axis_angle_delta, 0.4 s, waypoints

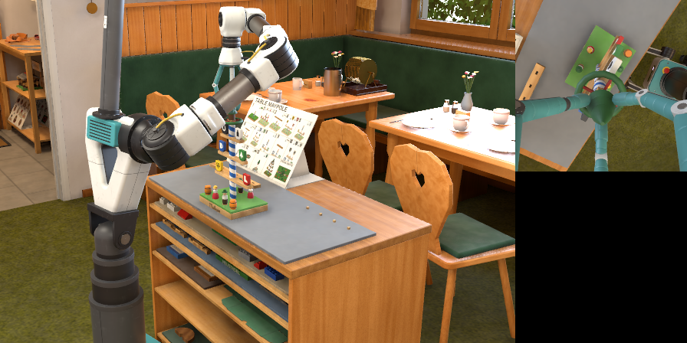R 504 4 1118, -2 1 -100, -98 19 2, 29, tips 0 -21 198, 19 11 199, -17 10 199. Base. Camera -987 -1546 1628, 68 66 -32, 69 -72 0

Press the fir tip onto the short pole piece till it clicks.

position: 0.0 0.0 0.0; gripper: 6.9; thumb: 0.0 -2.1 0.2; index: 1.6 0.9 0.0; middle: -1.9 1.0 0.1
base: 0.0 0.0 0.0
